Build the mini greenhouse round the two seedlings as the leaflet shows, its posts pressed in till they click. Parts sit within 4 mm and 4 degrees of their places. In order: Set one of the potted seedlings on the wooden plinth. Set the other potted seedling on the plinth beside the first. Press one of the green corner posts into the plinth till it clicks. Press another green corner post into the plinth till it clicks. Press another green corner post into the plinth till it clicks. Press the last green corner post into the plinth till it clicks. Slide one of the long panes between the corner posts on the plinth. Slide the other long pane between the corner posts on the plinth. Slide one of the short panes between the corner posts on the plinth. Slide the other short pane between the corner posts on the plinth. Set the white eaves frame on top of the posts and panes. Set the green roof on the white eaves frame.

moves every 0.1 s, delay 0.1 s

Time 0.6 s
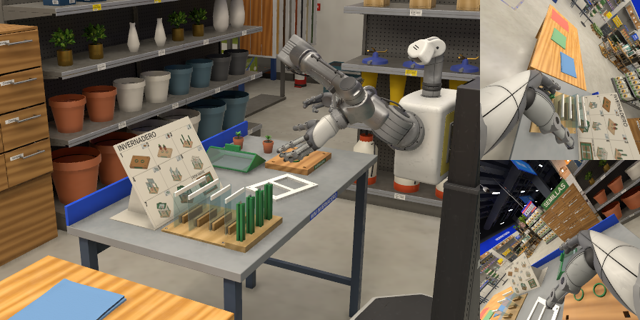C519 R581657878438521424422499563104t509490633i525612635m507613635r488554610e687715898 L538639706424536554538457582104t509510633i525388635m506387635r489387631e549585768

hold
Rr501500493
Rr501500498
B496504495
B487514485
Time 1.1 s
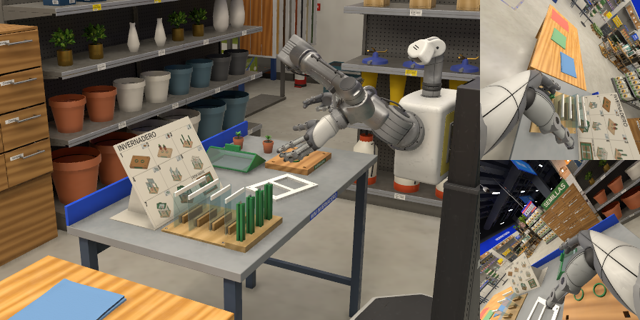C519 R581657878438521424422499563104t509490633i526612635m507613635r489543572e687715898 L538639706424536554538457582104t509510633i525388635m506387635r489387631e549585768

B478524473
L502501494 B473530467
B475528469
B484518480
hold
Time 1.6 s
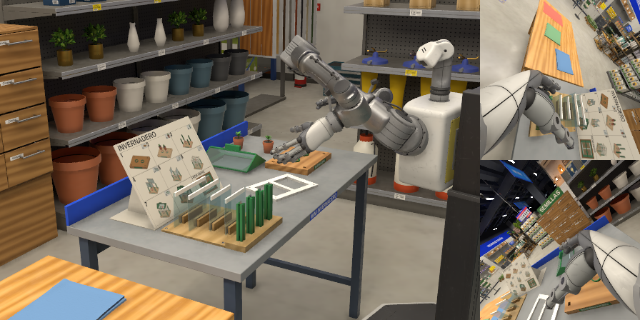C519 R594656868431521431429498570104t509490633i526612635m507613635r489544572e700715881 L534639701429535561546457578104t509510633i525388635m506387635r489387631e551585763

hold
hold
hold
hold
hold
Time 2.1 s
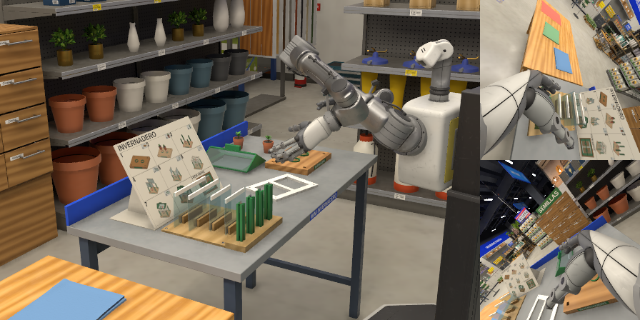C519 R594657870431521431429499571104t509490633i526612635m507613635r489544572e701715879 L533639704430536562546457578104t509510633i525388635m506387635r489387631e551585764

hold
hold
hold
hold
R497500502501500499500t501505501i500496501m500497500
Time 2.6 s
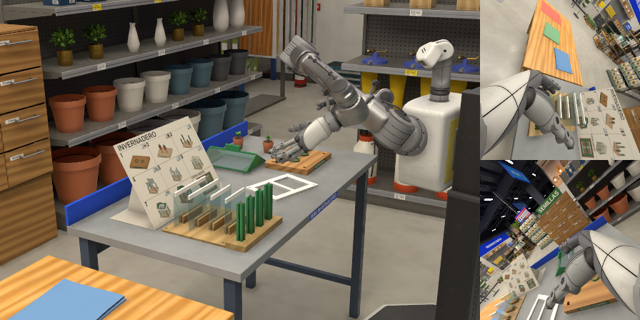C519 R594657870431521431429499571104t509490633i526612635m507613635r489544572e701715879 L533639703430536562546457578104t509510633i525388635m506387635r489387631e551585763

R491502508502500498500t501508501i500493501m500493500
R483504516504500496500t502510500i500491500m500491500
R475506522505500495500t502510500i500491499m500490500
R468508528506500494500t502510500i500491499m500490500e477482514
R464511531508501492500t501504500i500496500m500495500e473480514
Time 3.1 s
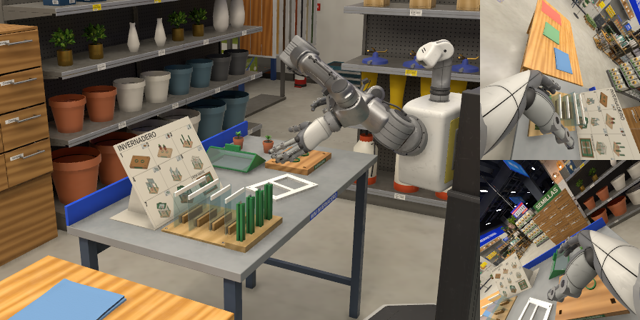C519 R585660878433529432429499570081t511503634i526599635m506601635r489544572e697710883 L533639703430536562546457578104t509510633i525388635m506387635r489387631e551585763

R463512532509501492500t501504500i500496500m500495500e472477514
R463513532508501492500t500505500i500496500m500498500e472476513
R463514533508501492500t501520499i499489500m500491499r500500497e471476511
R463516532509501492500t500499500i500499500m500498500r501500500e469475508
R463518531509501492500t499494500r500500501e469475506
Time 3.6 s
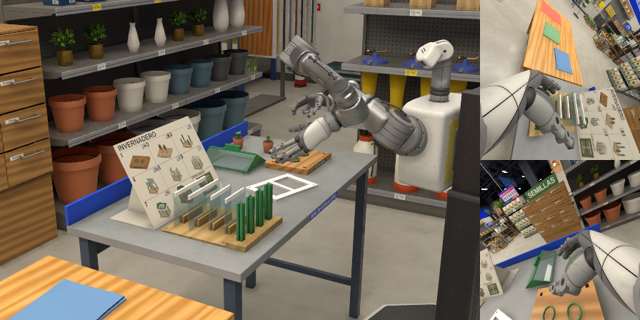C519 R565668896439549438429500570056t513518634i525589635m506591635r489544570e682698890 L533639703430536562546457578104t509510633i525388635m506387635r489387631e551585763

R463519531509501492500e468475504
R465523530509501492500e468477501
R467526528509502492500e468478498
R471531523508502492500
R476533518508501493500
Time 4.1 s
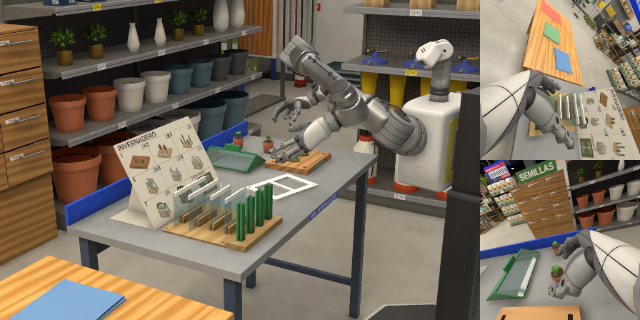C519 R546681913448566446429500570069t512508634i526593635m506593635r489544572e665685892 L533639703430536562546457578104t509510633i525388635m506387635r489387631e551585763

R482530511507501494500
R488524505505501496500
R493516500503501498500
R497509499
hold
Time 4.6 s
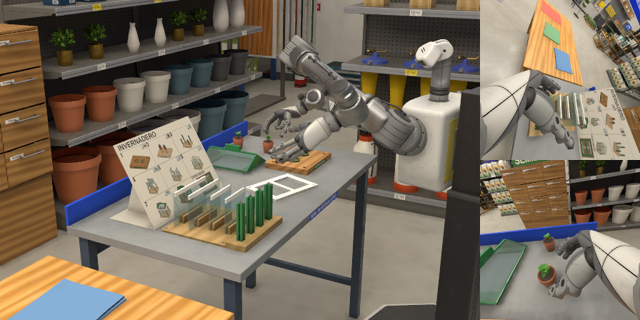C519 R538695917454575452429500570069t512508634i526593635m506593635r489544572e656681889 L533639703430536562546457578104t509510633i525388635m506387635r489387631e551585763

R501500499
hold
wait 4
R502498499
hold
hold
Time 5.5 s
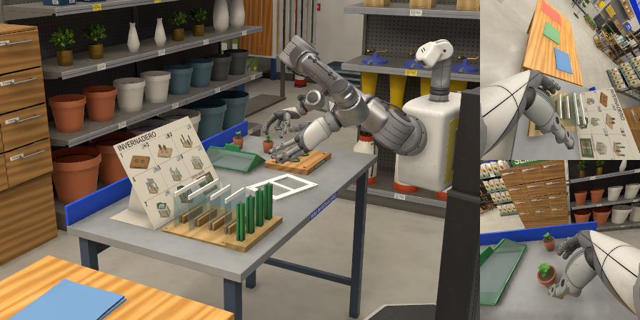C519 R538696917453575453429500571069t512508634i526593635m506593635r489544572e657681889 L533639703430536562546457578104t509510633i525388635m506387635r489387631e551585763

hold
R500501498
R498505495
R494510492
R491514489t500502500i500498500m500498500
R491516488t500501500i500499500m500499500
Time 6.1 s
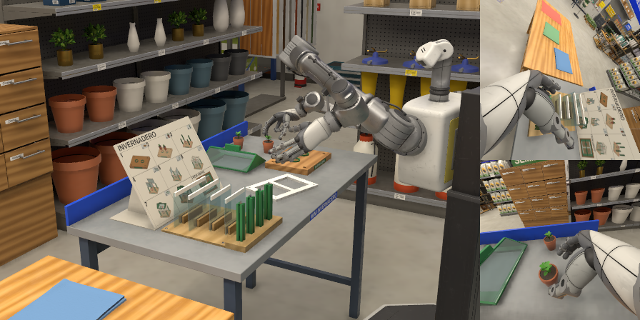C519 R537698916453575453429500571069t512508634i526593635m506593635r489544572e656682888 L533639703430536562546457578104t509510633i525388635m506387635r489387631e551585763

R492514490t500506500i500497500m500497500r500500499
R495509493t500501500m500499500r500500499
R497505495t500501500
Rt500506499i500496500m500496499r500500499
Rt500501500i500499500m500499500r500500501
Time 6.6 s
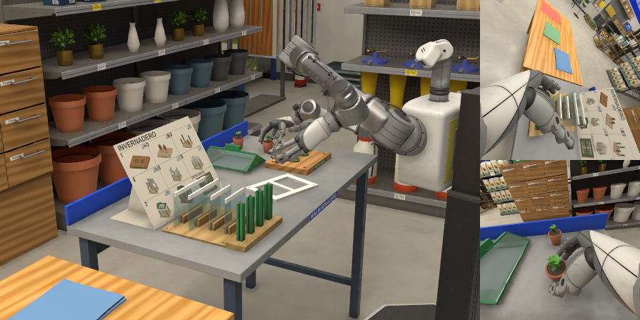C519 R532705911453575453429500571063t512511634i526590635m506591635r489544571e653685885 L533639703430536562546457578104t509510633i525388635m506387635r489387631e551585763

Rt500503500i500497500m500498500r500500501
Rt500507500i500495500m500495500r500500498
Rt500503500i500497500m500497500r501500500
Rt501504500i500495500m500495500r500500501
Rt501503500i500495500m500496500
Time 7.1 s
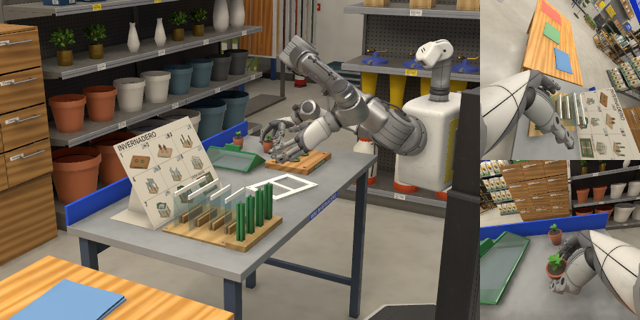C519 R532705911453575453429500571051t513518634i526584635m506586635r489544570e653685885 L533639703430536562546457578104t509510633i525388635m506387635r489387631e551585763

Rm500495500
Rt500499500i500499500m500496500
Ri500501500m500496500
Rt500501500i500499500m501500500
Rt501508499i500496499m500498499r500500498
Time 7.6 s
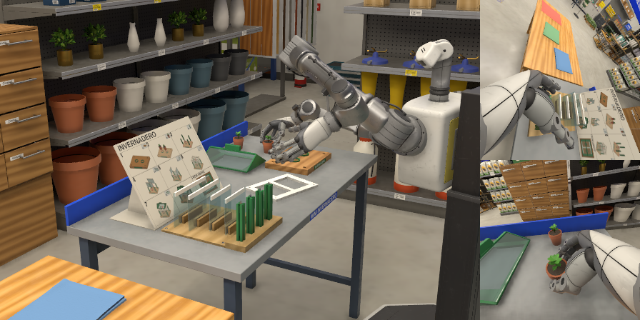C519 R532705911453575453429500571046t513518634i526581635m506580635r489544572e653685885 L533639703430536562546457578104t509510633i525388635m506387635r489387631e551585763

Rt501514498i499494499m500496499r500500497
Rt501515498i499493499m500493498r500500497
Rt501513498r500500497
R501497499t501514498i499492499m500492498r500500497
R501494500t501514498r500500497
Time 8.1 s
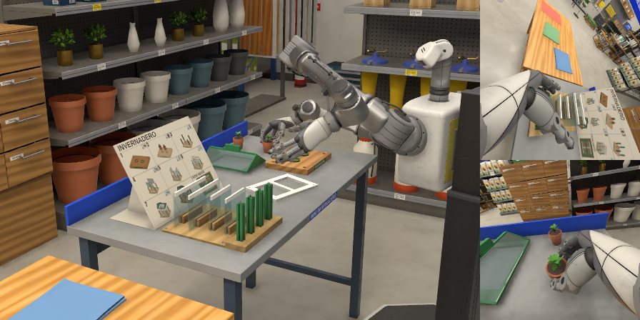C519 R532705911453575453429500571043t514521634i525580635m507579635r489544567e653685885 L533639703430536562546457578104t509510633i525388635m506387635r489387631e551585763

R501488500t501514498r500500497
R502481499t501514497m500494498r500501497e496493502
R502470499t501515497i500493499r500501497e495489503
R501461500t501515497r500501497e494482505
R501454500t500514498r500501498e493476507
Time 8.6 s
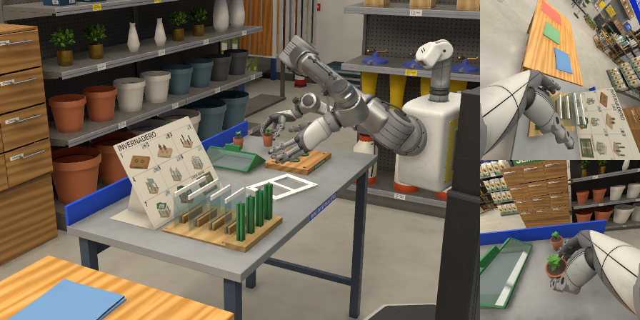C519 R532695911453575453429500571042t514521634i526580635m507579635r489545563e653682886 L533639703430536562546457578104t509510633i525388635m506387635r489387631e551585763

R501450499t500514498r500501498e492473507
R501448499t500514498r500502499e491471506
R501448499t501514498e491470505
R502454499t501514497m499494499e491472504
R502462500t501514497
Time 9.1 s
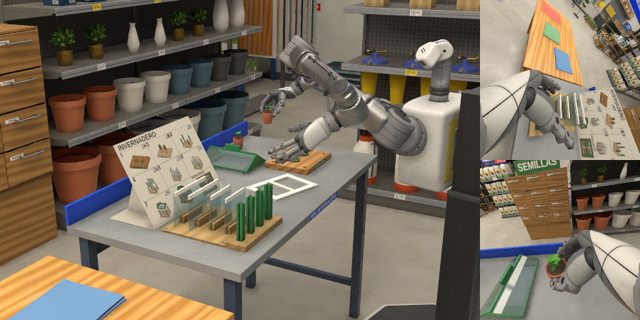C519 R532669911453575453429500571042t514521634i526579635m507579635r489547560e650668890 L533639703430536562546457578104t509510633i525388635m506387635r489387631e551585763

R501474500t501514497
R501485499t500514498
Rt500514498
R502497500t500514498
R502498500t500514498
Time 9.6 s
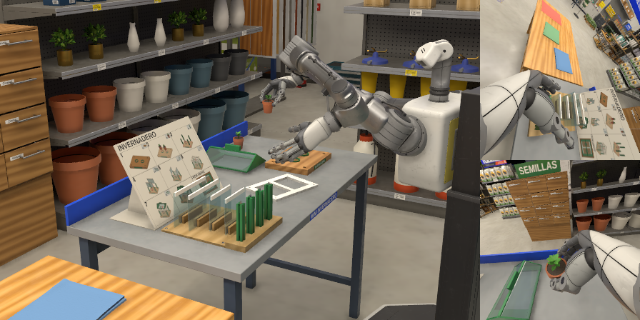C519 R532660911453575453429500571042t514521634i526580635m506579635r489547560e648660891 L533639703430536562546457578104t509510633i525388635m506387635r489387631e551585763

Rt500514498
Rt500514498
Rt500514497
Rt500514497
Rt500514497 B499501506
Rt500514498 B497503518
Rt500514498 B495505531
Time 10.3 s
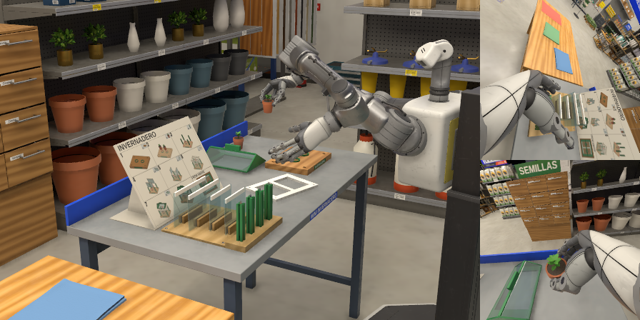C519 R531659910453575453429500570042t514521634i526580635m506579635r489547560e647660891 L533639702429536561546457578104t509510633i525388635m506387635r489387631e551585762

Rt500514498 B494507542
Rt500514498 B492509552
Rt500514498 B491510561
Rt500514497 B489510568
R501498499501500500500t500514497 B488511573
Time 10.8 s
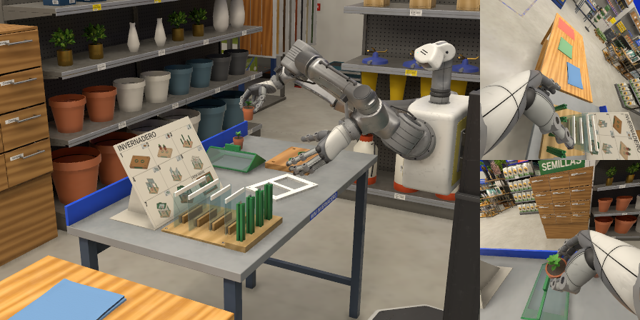C519 R504659872464575444416500555042t514521634i526580635m506579635r489547560e618660874 L547639669419536546530457585104t509510633i525388635m506387635r489387631e553585726

Rt500514497 B488512576
Rt500514498 B489512576
Rt500514498 B489511574
R502499501t500514498 B489511569
Rt500514498 B490510563
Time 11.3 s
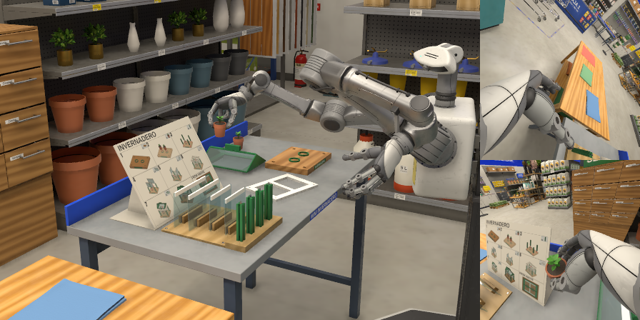C519 R480659816479575438405500532042t514521634i526580635m506579635r489547560e593660850 L573639630410536524507457590104t509510633i525388635m506387635r489387631e563585692

Rt500514497 B491509556
Rt500514497m500494499 B493507546
Rt500514497 B495506535
Rt500514498 B497504522
Rt500514497m500494498 B499502510
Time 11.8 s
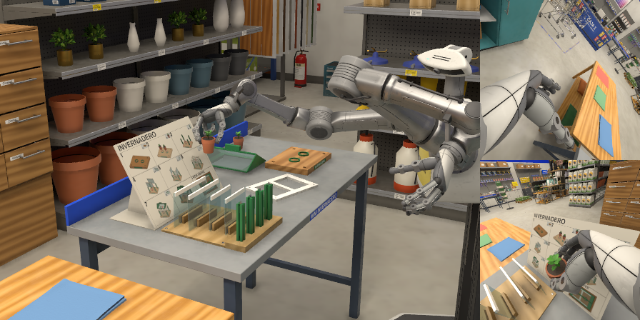C519 R473659770491575435401500513042t514521634i526580635m506579635r489547560e577660826 L600639606407536506490457590104t509510633i525388635m506387635r489387631e578585665

Rt500514497
Rt500514497
Rt500514498
Rt500514498
Rt500514498
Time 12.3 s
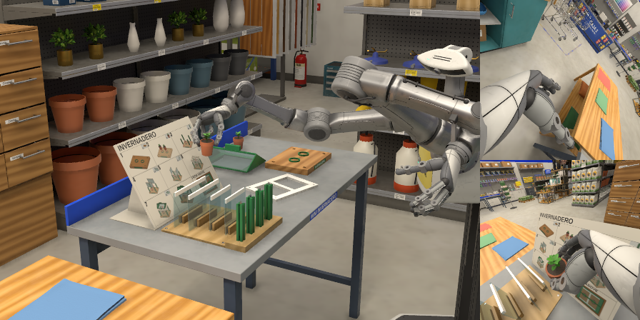C519 R473659767493575435401500511042t514521634i526580635m507579635r489547560e576660823 L603639604407536505488457590104t509510633i525388635m506387635r489387631e579585662

Rt500514498i499493499
Rt500514498
Rt500514498
Rt500514497
R502499501t500514497
R505499504500501500500t500514497
R509500510500502500500t499514498
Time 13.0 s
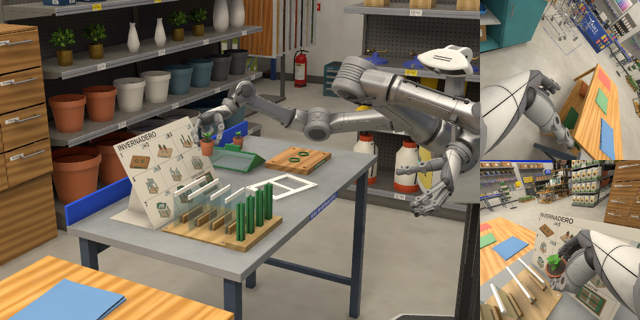C519 R473659767492575435401500512042t514521634i526580635m507579635r489547560e576661824 L603639604407536505488457590104t509510633i525388635m506387635r489387631e579585662

R517502519500503500500t499514498
R525505528500505500500t499514498
R531506535499506500500t499514497
R534507539499506500500t499514497e525523536
R536507541500507500500t499514497e528521536
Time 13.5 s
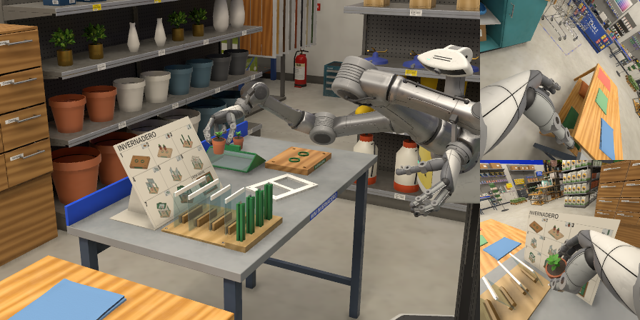C519 R484662780486575435402499520042t514521634i526580635m507579635r489547560e583668837 L603639604407536505488457590104t509510633i525388635m506387635r489387631e579585662

R537507541500507499500t499514498e530518536
R537508541500507499500t499514498e532516535
R536509542500507499500t499514498e534514533
R536509542500507499500t499514497e536512532
R536508541500507499500t499514497e538511530
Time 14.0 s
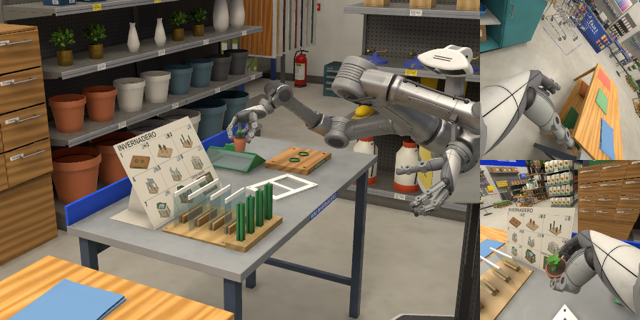C519 R503667802477575438406499534042t514521634i526579635m507579635r489547560e601678857 L603639605407536505488457590104t509510633i525388635m506387635r489387631e579585662

R536509541500507500500t499514497e540511528
R536509541500507500500t499514498
R537510541500508499500t499514498
R536509540500508499500t499514498
R536510540500507500500t499514497e545507519
